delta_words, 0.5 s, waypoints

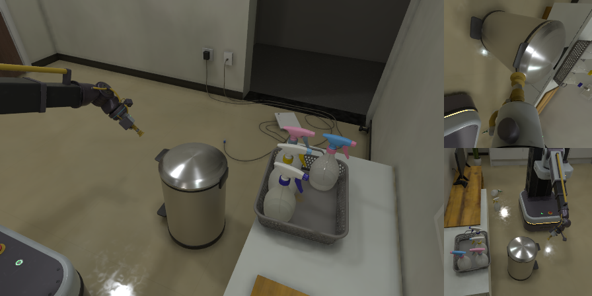R -282 620 850, 62 78 -10, 77 -58 26, 40. Camera 1051, 1 62 78, 100 -2 0

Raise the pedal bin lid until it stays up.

R right 18 down 43 near 3 tipnear 2 ccw 1 tipright 1
